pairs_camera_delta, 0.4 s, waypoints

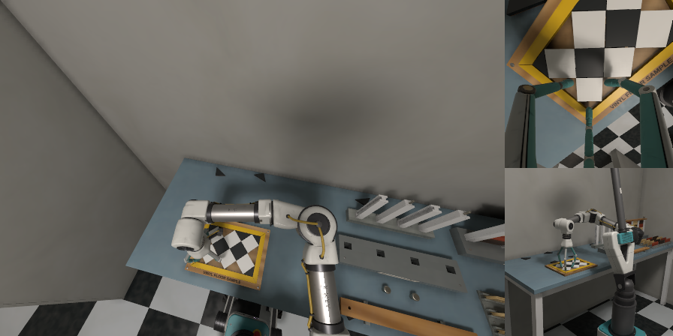R -186 356 763, -1 56 83, 2 83 -56, 71, tips 0 -42 199, 37 21 200, -36 21 199. Base. Camera 862, 0 -55 -83

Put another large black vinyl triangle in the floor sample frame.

position x=+27 y=-56 z=+17 rotation rx=+0.2 ry=-0.2 rz=-0.6 grip=-9 thumb thumb_x=+0 thumb_y=+3 thumb_z=+0 index index_x=-3 index_y=-2 index_z=+0 middle middle_x=+2 middle_y=-2 middle_z=+0 | base forward=+0 left=+1 turn_left=+0.0
